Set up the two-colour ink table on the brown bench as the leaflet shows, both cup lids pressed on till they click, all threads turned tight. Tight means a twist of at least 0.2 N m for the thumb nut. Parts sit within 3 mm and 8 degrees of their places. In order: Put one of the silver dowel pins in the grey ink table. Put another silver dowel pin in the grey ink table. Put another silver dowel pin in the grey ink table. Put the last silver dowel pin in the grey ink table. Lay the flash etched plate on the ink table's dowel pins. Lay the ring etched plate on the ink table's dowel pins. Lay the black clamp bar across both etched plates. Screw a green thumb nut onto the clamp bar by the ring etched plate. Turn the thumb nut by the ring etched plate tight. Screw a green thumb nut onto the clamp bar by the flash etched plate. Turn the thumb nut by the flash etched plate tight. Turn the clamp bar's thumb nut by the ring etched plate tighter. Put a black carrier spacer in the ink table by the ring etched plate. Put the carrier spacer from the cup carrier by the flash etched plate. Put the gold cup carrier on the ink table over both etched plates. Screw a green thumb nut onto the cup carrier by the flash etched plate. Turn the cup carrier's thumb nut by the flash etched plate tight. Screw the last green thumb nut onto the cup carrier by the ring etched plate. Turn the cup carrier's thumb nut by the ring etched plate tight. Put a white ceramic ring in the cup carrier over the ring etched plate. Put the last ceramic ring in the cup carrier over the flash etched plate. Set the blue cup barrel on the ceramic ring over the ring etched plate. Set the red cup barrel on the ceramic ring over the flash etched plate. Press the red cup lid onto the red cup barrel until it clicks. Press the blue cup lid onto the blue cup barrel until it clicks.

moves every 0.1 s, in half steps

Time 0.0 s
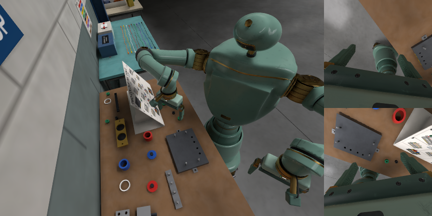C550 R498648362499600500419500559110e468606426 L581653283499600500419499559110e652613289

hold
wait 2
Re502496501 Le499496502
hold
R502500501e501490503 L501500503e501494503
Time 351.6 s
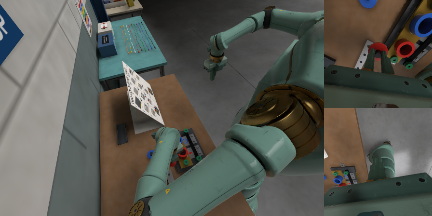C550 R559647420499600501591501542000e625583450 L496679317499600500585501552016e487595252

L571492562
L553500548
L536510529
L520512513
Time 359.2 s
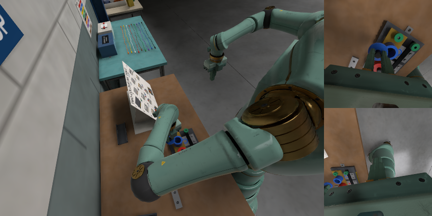C550 R559647420499600501591501542000e625583450 L497677343499600500585501552016e483605274

L552508518
L527520508
L510516503
hold
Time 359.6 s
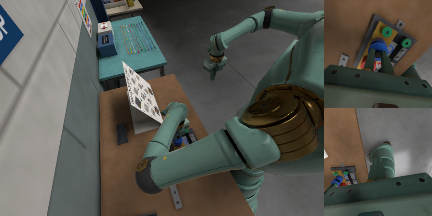C550 R559647420499600501591501542000e625583450 L504680346499600500585501552016e485609278

hold
hold
L503502499
L503504499
L501506498
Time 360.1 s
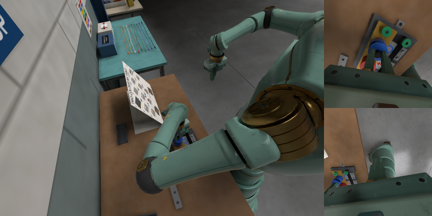C550 R559647420499600501591501542000e625583450 L504680346499600500585501552016e485609278

L501508498
L500508500
L500508500
L500508500
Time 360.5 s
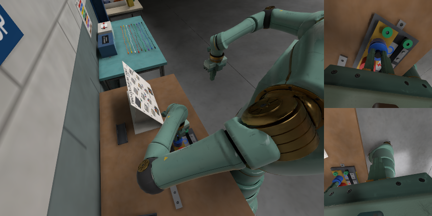C550 R559647420499600501591501542000e625583450 L504682346499600500585501552016e485610278

L501506498
L501504498
hold
hold
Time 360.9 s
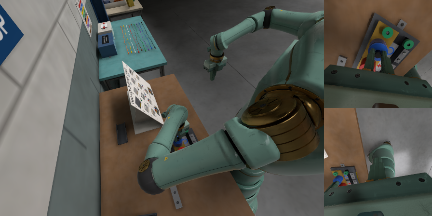C550 R559647420499600501591501542000e625583450 L504684346499600500585501552016e486611278

hold
L500502500
L500506500
L500508500
L500510500
L500512500
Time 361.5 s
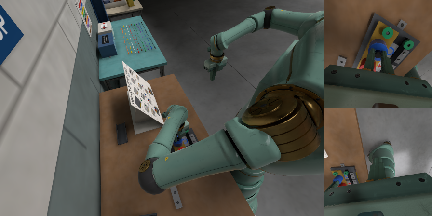C550 R560647420499600501591501542000e625583450 L504684346499600500585501552016e486611279

hold
L500504500
L501500498
L500498500
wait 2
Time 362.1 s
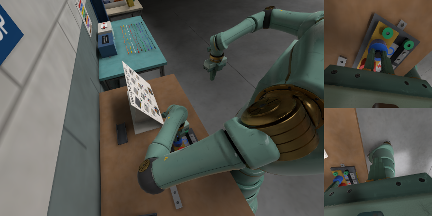C550 R559647420499600501591501542000e625583450 L504684346499600500585501552016e486611279

hold
hold
hold
L503496499
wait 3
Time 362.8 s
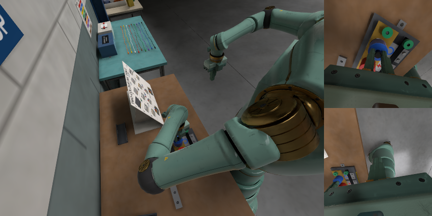C550 R559647420499600501591501542000e625583450 L504684346499600500585501552016e486611279

L500500500500500500540
L500500500500500500540
L501498498500500500540
L501498498500500500521
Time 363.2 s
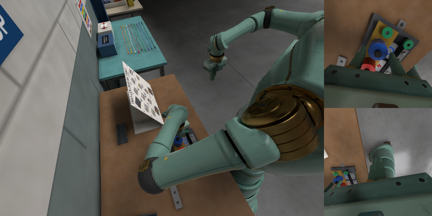C550 R559647420499600501591501542000e625583450 L504683346499600500586501552070e486611279

hold
L500500500
L500490500
L500470500
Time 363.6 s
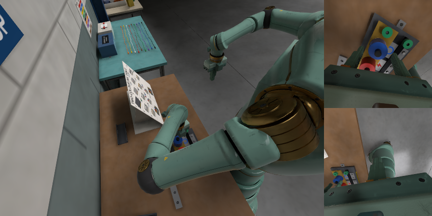C550 R559647420499600501591501542000e625583450 L504682346499600500585501552070e486610278

L498446495
L497428485
L492420468
L485422448
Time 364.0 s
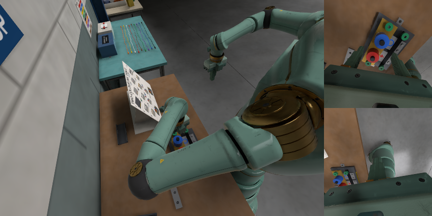C550 R559647420499600501591501542000e625583450 L503666341499600501586501552070e482603274

L482432433
L483440428
L485452437
L488464452
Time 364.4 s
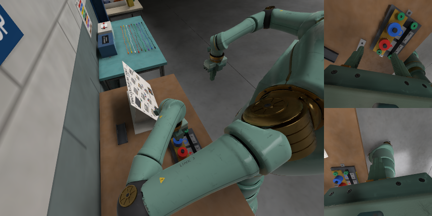C550 R559647420499600501591501542000e625583450 L499654326499600501586501552070e482590258

L492478470
hold
L500498496
hold
hold
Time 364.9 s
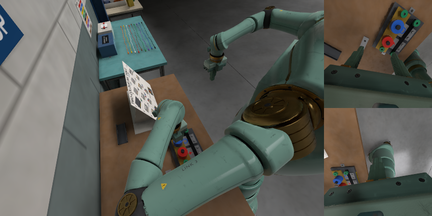C550 R559647420499600501591501542000e625583450 L499652324499600500586501552070e483587254

R500498500500500500540 L500500500
R500498500500500500540
R500500500500500500540
R501500498500500500539
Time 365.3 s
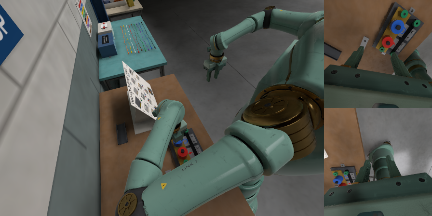C550 R559647420499600501591501542054e625583450 L499652324499600500586501552070e483587254

hold
hold
hold
hold
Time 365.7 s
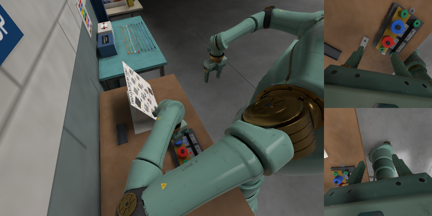C550 R559647420499600501591501542069e625583450 L499652324499600500586501552070e483587254

hold
hold
hold
hold
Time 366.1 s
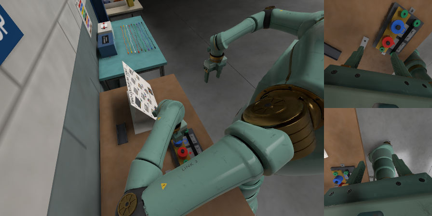C550 R559647420499600501591501542069e625583450 L499652324499600500586501552070e483587254

done
